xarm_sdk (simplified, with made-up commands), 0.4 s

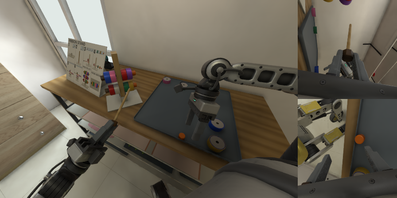R 237 -252 94, -27 30 -92, 81 -45 -38, 76. L 352 11 110, 43 -84 33, -26 23 94, 22. Base. Head -23 42. Camera 117 -33 414, 69 -29 -67, -39 -92 0
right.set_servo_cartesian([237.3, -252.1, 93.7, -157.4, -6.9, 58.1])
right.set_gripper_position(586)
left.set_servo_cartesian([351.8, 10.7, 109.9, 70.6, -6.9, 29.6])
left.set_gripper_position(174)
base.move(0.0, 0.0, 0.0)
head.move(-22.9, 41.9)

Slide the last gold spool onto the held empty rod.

right.set_servo_cartesian([215.9, -288.1, 82.0, -158.5, -19.5, 71.1])
left.set_servo_cartesian([351.7, 10.4, 110.2, 70.5, -6.9, 29.6])
left.set_gripper_position(0)
base.move(-0.1, 0.0, 0.0)
